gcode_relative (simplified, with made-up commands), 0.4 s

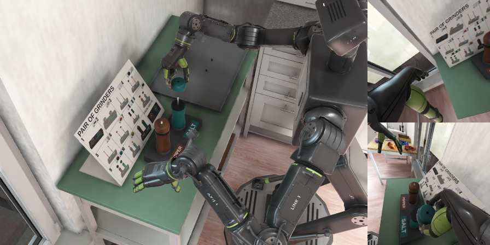R 522 -60 1019, -26 27 -93, 72 69 -1, 32, tips 15 13 125, 15 77 125, 6 45 63, -10 43 56, -22 42 51. L 475 369 1024, 0 0 -100, -100 0 0, 96, tips 15 12 123, 21 -106 124, 4 -106 125, -13 -107 122, -28 -104 102. Base. Camera 260 935 2085, 15 -60 -78, -97 -23 0

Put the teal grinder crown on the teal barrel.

T1 G91 G1 X-3.6 Y29.7 Z-1.0 A0.0 B0.1 C1.8 S16.7
